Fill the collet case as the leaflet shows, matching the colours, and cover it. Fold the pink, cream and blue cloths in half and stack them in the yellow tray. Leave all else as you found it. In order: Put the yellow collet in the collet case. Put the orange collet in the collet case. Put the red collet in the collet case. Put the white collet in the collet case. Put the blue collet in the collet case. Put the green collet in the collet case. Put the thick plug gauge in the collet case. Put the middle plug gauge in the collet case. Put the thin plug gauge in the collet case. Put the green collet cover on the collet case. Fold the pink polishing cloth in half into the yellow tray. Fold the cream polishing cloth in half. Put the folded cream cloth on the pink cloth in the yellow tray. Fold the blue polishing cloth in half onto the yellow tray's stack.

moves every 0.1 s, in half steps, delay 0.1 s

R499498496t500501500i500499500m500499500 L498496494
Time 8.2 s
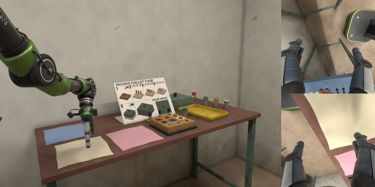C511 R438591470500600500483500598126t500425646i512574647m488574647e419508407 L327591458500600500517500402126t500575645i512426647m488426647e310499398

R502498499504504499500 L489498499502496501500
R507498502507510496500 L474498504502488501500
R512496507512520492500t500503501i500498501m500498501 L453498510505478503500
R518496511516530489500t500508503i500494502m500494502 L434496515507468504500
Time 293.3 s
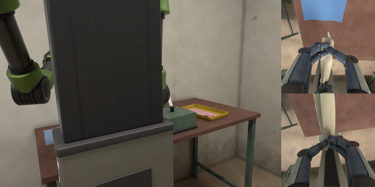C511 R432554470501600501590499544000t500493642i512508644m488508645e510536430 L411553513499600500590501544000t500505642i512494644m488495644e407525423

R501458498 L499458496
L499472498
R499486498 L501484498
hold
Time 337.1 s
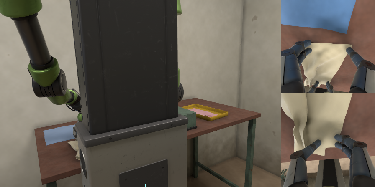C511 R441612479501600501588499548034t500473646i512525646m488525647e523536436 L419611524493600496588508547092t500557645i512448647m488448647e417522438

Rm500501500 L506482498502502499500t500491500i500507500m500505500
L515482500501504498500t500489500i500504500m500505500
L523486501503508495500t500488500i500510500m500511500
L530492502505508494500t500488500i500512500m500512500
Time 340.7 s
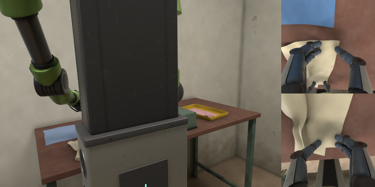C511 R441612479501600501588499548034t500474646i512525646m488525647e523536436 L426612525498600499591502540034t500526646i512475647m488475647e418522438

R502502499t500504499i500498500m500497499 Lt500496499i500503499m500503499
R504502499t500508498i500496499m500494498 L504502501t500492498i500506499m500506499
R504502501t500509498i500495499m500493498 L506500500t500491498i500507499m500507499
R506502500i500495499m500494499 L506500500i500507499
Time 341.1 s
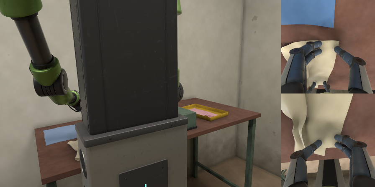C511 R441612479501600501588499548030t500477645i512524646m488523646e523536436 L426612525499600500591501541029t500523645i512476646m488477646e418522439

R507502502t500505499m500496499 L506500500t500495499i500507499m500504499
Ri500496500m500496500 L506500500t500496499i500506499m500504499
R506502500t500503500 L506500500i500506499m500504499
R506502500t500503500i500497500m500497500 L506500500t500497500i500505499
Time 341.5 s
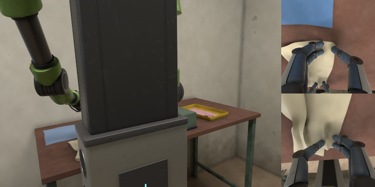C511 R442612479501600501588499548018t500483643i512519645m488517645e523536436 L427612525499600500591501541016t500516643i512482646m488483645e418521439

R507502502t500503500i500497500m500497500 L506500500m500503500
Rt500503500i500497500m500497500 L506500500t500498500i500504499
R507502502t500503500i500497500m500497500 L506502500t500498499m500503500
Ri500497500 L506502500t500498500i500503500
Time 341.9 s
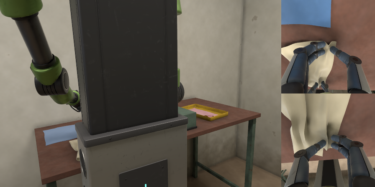C511 R442612480501600501588499548011t500487643i512516645m488514645e524536436 L428612526499600500591501540010t500513643i512486645m488486645e419521440

R507502502t500502500i500497500m500497500 L506500500t500498500
Rt500502500 L506500500i500502500m500504499
R506502500t500502500i500498500m500498500 L506500500t500498500i500503500
R504502501t500503500i500498500m500498500 L506502500m500504500
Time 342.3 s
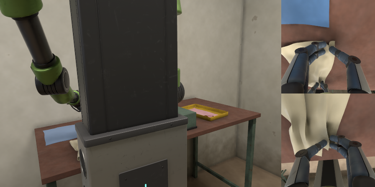C511 R443612480501600501588499548005t500489643i512512645m488511645e524536435 L429612526499600500591501540006t500510643i512487645m488487645e419521440

R506502500i500498500 Lt500498500
Rt500503499m500498500 L506502498i500504499m500503500
R504504501t500504499i500498500 Lt500498500m500503499
R504504501m500498500 L504500499i500504499m500504499
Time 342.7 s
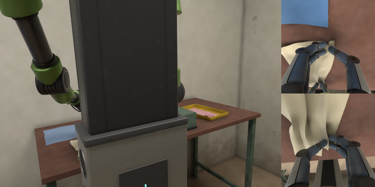C511 R444612480501600501588499548003t500490643i512510645m488509645e524536435 L429612526499600500591501541003t500508643i512489645m488488645e419521440

hold
Rt500504499i500498500 Lt500498499m500504499
Li500502500
Rm500498499
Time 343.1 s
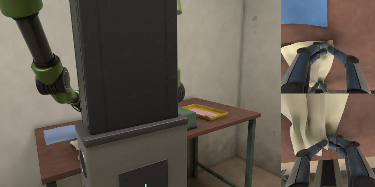C511 R444612480501600501588499548002t500490644i512509645m488508645e524536435 L430612526499600500591501540000t500506642i512491645m488492645e419521440

Lt500499500i500503500m500502500
Rt500505498i500498499 Lm500502500
Rt500509497i500495498m500494498 Lt500495498i500506498m500505498
R504502501t500511495i500493497m500493497 Lt500492497i500508497m500507497
Li500508497m500507498
R502500499t500510496m500493498 Lm500506498
Rm500493498 Lt500494497i500507497m500506498
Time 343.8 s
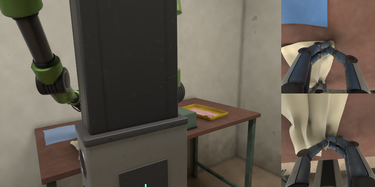C511 R444612480501600501588499548000t500492643i512507644m488507644e524536435 L430612526499600500591501541000t500503642i512494645m488494644e419521440

Li500507497m500507497
Ri500494498
Rt500510496m500493497
Lm500506498
hold
Rt500510495i500493497m500492497
R502498499 L502496499i500507497
R502494499 L502494499
R502490499 L502488499
R499484498 L501484498t500493497m500506497
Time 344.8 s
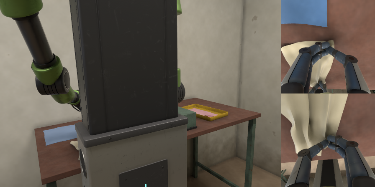C511 R444612480501600501588499548000t500493643i512506644m488506645e524536435 L430612526499600500591501540000t500503642i512495644m488495644e419521440

R499480498 L501478498
R499476498 L501476496
R499472498 L499472498
R499470498 L499468498
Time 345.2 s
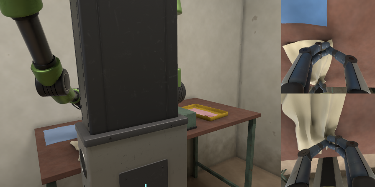C511 R444609480501600501588499548000t500493643i512506644m488506645e525536435 L430608526499600500591501540000t500503642i512496644m488496644e419522438

R499466498 L499466498i500506498m500506498
R501464498 L499464498
R502462499 L499462498500498500500
R504458499499498498500 L499458498t500493497i500507497m500507497
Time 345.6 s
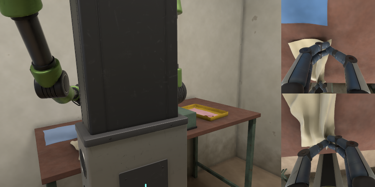C511 R444603480501600501588499548000t500493643i512506644m488506645e525536434 L430603526499600500591501541000t500503642i512496645m488496645e419523436

R504456499 L499454496
R506452498500496500500 L497452497500498500500
R506450500500496500500 L497448497499496498500
R506448500500496500500 L497446497t500492496
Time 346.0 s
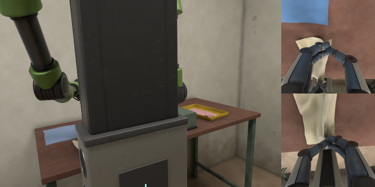C511 R445596481501600501587499550000t500493643i512506644m488506645e526536434 L430596526499600500591501542000t500503642i512496645m488496645e420524434

R506446500500496500500 L497444497500496500500
R506444500500496500500 L497444497500496500500
R508444500500496500500 L497444497500496500500
R508444500500496500500 L497444497500494500500
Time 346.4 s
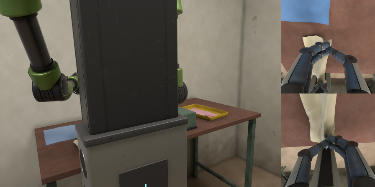C511 R446588481501600501586499551000t500493643i512506644m488506645e526536433 L429587526499600500590500544000t500503642i512496645m488496645e419525432

R508444500500496500500 L496444495
R508444500499494498500 L497444497500494500500
R508442500 L497442497
R508440500500494500500 L497440497500494500500
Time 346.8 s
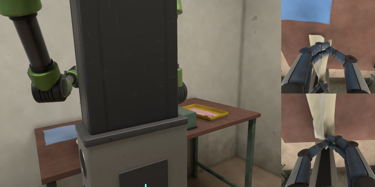C511 R447578481501600501584499554000t500493643i512506644m488506645e526536434 L429578526499600500589500546000t500503642i512496645m488496645e419526431

R508438500 L497438497
R508438500500496500500 L497436497500496500500
R506438500500496500500 L497436497500496500500
R506438500500496500500 L497436497498496501500
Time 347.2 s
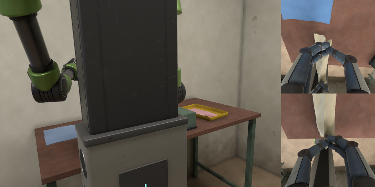C511 R448569482501600501583499556000t500493643i512506644m488506645e524536435 L428568525499600500588500548000t500503642i512496645m488496645e419526431

R506440500499496498500 L497440497498496501500
R506442500499496498500 L497442497
R506444498 L499444496500498500500
R504448499500498500500 L499448496500498500500
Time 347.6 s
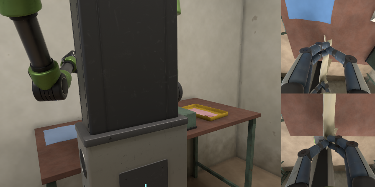C511 R449559482501600500582499558000t500493643i512506644m488506645e522536437 L427559525499600500587501550000t500503642i512496645m488496645e419525433

R504456499500498500500 L499454496
R502462499 L499462496500498500500
R501472498 L499472498
R501480498 L499480498
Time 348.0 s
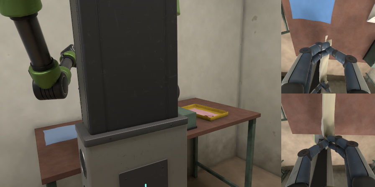C511 R450552482501600501581499558000t500493643i512506644m488506645e520536439 L427552525499600500586501551000t500503642i512496645m488496645e419524434

hold
R499494498 L501494498
hold
hold
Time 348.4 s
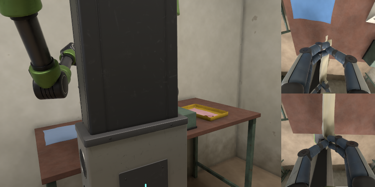C511 R450550482501600501581499558000t500493643i512506644m488506645e519536440 L427550525499600500586501551000t500503642i512496645m488496645e419524435

hold
hold
hold
hold
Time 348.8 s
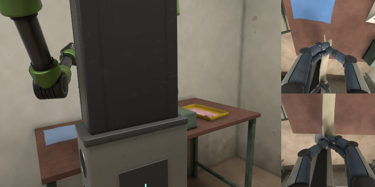C511 R450550482501600500581499558000t500493643i512506644m488506645e518536440 L427550525499600500586501551000t500503642i512496645m488496645e419524435

hold
hold
hold
hold
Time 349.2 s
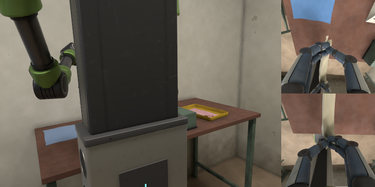C511 R450550482501600500581499558000t500493643i512506644m488506645e518536440 L427550525499600500586501551000t500503642i512496645m488496645e419524435

hold
hold
hold
hold
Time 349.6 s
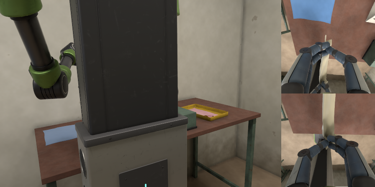C511 R450550482501600500581499558000t500493643i512506644m488506645e518536440 L427550525499600500586501551000t500503642i512496645m488496645e419524435

hold
hold
hold
hold
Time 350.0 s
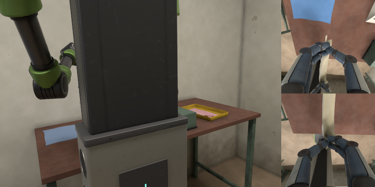C511 R450550482501600500581499558000t500493643i512506644m488506645e518536440 L427550525499600500586501551000t500503642i512496645m488496645e419524435

hold
hold
hold
hold
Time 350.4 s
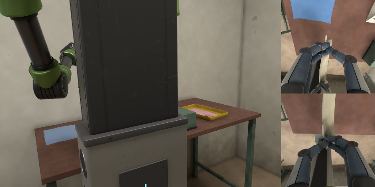C511 R450550482501600500581499558000t500493643i512506644m488506645e518536440 L427550525499600500586501551000t500503642i512496645m488496645e419524435

hold
hold
hold
hold
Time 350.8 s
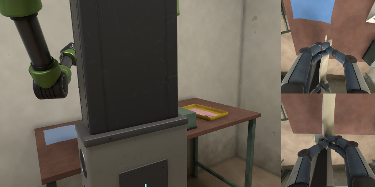C511 R450550482501600500581499558000t500493643i512506644m488506645e518536440 L427550525499600500586501551000t500503642i512496645m488496645e419524435

hold
hold
hold
hold
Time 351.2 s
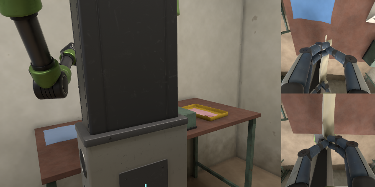C511 R450550482501600500581499558000t500493643i512506644m488506645e518536440 L427550525499600500586501551000t500503642i512496645m488496645e419524435

hold
hold
R496500493 L494500493
R488502489 L486502489
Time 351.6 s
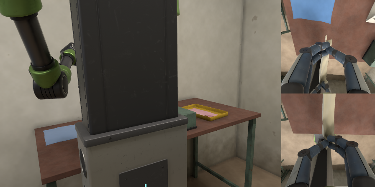C511 R450550482501600500581499558000t500493643i512506644m488506645e518536440 L427550525499600500586501551000t500503642i512496645m488496645e419524435

R474504483 L472504481
R461508474 L459508473
R446510466 L444512464
R436514458501502502500 L433514457500502500500
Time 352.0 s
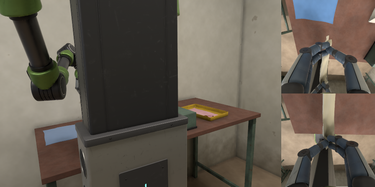C511 R446551480501600500581499558000t500493643i512506644m488506645e518536440 L423551522499600500586501551000t500503642i512496645m488496645e418525433

R428516453 L427518451
R427520451501504502500 L425518449
R429520450 L425520449
R432520453 L430520452498502501500
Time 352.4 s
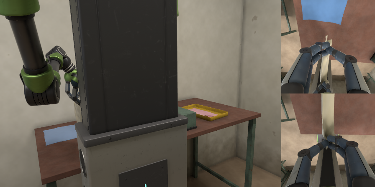C511 R434554473501600501582499557000t500493643i512506644m488506645e515536441 L411554515500600500586500550000t500503642i512496645m488496645e414527428

R442520459500502500500 L438520458
R452520466 L448520463
R465520475501502502500 L460520472
R476518482501502502500 L475518480
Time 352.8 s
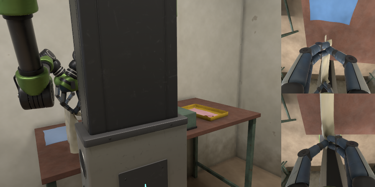C511 R425558466502600501583498556000t500493643i512506644m488506645e511535442 L401557509500600499587501550000t500503642i512496645m488496645e411529423

R490518488 L488518489
R501516496 L501516498
R511516503 L509516503
R514514506 L516512506
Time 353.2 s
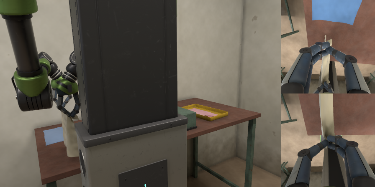C511 R422561465501600501583499556000t500493643i512506644m488506645e511535442 L398561507499600499587501550000t500503642i512496645m488496645e411530421

R514508506 L514508504
hold
hold
R501500498
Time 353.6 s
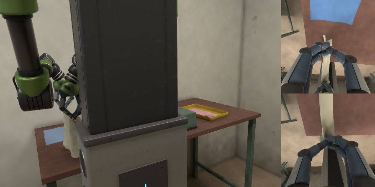C511 R424562466501600501583499556000t500493643i512506644m488506645e512536441 L400562508499600499587501550000t500503642i512496645m488496645e412530421

hold
hold
hold
hold
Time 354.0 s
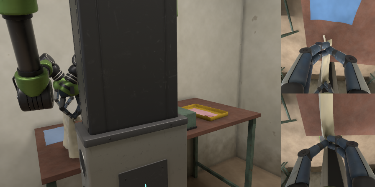C511 R424562466501600501583499556000t500493643i512506644m488506645e512536441 L400562508499600499587501550000t500503642i512496645m488496645e412530421

hold
hold
hold
hold
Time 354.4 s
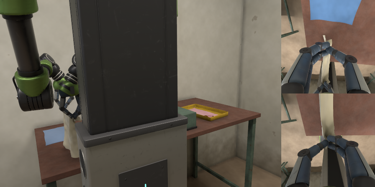C511 R424562466501600501583499556000t500493643i512506644m488506645e512536441 L400562508499600499587501550000t500503642i512496645m488496645e412530421

hold
hold
hold
hold
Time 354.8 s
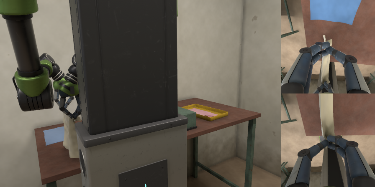C511 R424562466501600501583499556000t500493643i512506644m488506645e512536441 L400562508499600499587501550000t500503642i512496645m488496645e412530421

hold
hold
hold
hold
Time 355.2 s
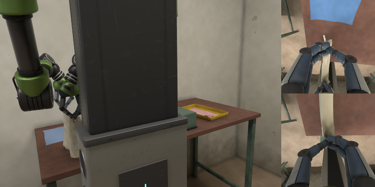C511 R424562466501600501583499556000t500493643i512506644m488506645e512536441 L400562508499600499587501550000t500503642i512496645m488496645e412530421

hold
hold
hold
hold
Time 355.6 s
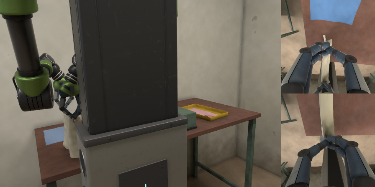C511 R424562466501600501583499556000t500493643i512506644m488506645e512536441 L400562508499600499587501550000t500503642i512496645m488496645e412530421

hold
R504504501 L504504501
R507510502 L507508502
R512516505 L512516505
R514522506 L514522506
R519526507 L519526507
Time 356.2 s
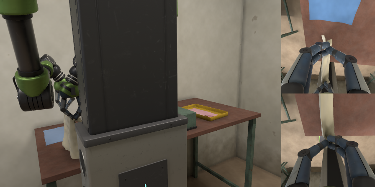C511 R425564466501600501583499556000t500493643i512506644m488506645e513536441 L401564509499600499587501550000t500503642i512496645m488496645e412530421

R521528508 L521526508
R522526510 L521526508
R521522508 L519522509502500499500
R514514506 L514516506
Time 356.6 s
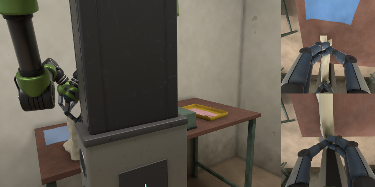C511 R428569468501600501583499556000t500493643i512506644m488506645e516536440 L404568510499600499587501550000t500503642i512496645m488496645e413530421

hold
hold
hold
R501500498 L501498498
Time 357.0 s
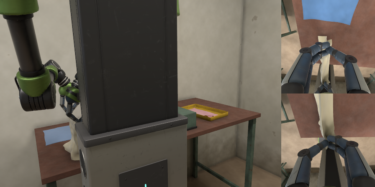C511 R429570469501600501583499556000t500493643i512506644m488506645e518536439 L405570511500600500587501550000t500503642i512496645m488496645e413530421

hold
B500499500
B501491500
B502476500
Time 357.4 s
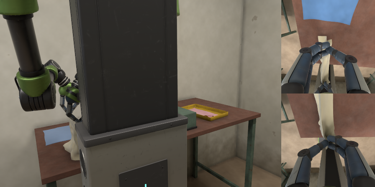C511 R430570469501600501583499556000t500493643i512506644m488506645e518536439 L406570511500600500587500550000t500503642i512496645m488496645e413530421

B503462500
B503456500
B503458500
B503467500
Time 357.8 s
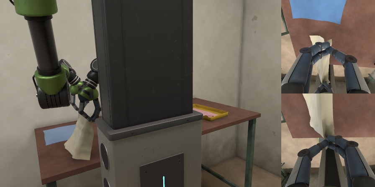C511 R444570477501600501583499556000t500493643i512506644m488506645e530536446 L420570520500600499587501550000t500503642i512496645m488496645e425530428

B502483500
hold
hold
hold
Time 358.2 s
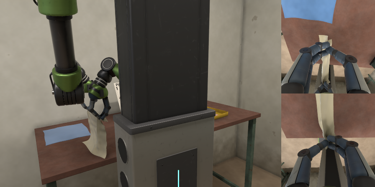C511 R450570481501600501583499556000t500493643i512506644m488506645e537536451 L425570523499600499587501550000t500503642i512496645m488496645e433530432

hold
hold
hold
hold
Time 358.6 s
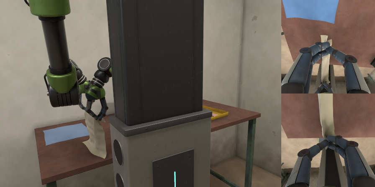C511 R449570480501600501583499556000t500493643i512506644m488506645e537536451 L424570522500600500587500550000t500503642i512496645m488496645e432530432

hold
hold
hold
hold
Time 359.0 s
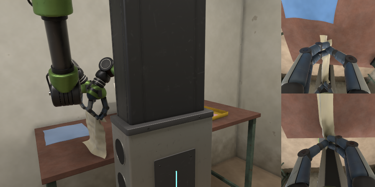C511 R449570480501600501583499556000t500493643i512506644m488506645e537536451 L425570523500600500587500550000t500503642i512496645m488496645e433530432

hold
hold
hold
hold
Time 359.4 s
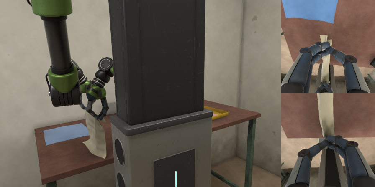C511 R449570480501600501583499556000t500493643i512506644m488506645e537536451 L425570523500600500587501550000t500503642i512496645m488496645e433530432

hold
R504502499 L504502499
R509506503 L511506503499500502500
R519512507500502500500 L519512507
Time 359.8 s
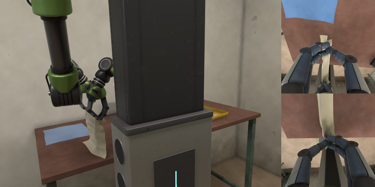C511 R449570481501600501583499556000t500493643i512506644m488506645e537536451 L425570523500600500587500550000t500503642i512496645m488496645e433530432

R529520512 L527520513
R536530516500502500500 L535530519
R542540521500502500500 L542540521
R545548524500504500500 L547546524
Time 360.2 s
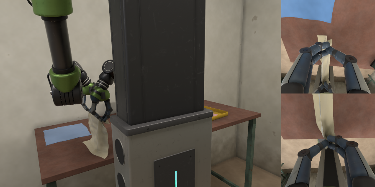C511 R453574483501600501584499555000t500493643i512506644m488506645e540536450 L429574525499600499587502550000t500503642i512496645m488496645e434530433

R547552526 L547550524
R549552525 L549552525
R551554525500502500500 L549554525
R549554525 L549554525502500499500
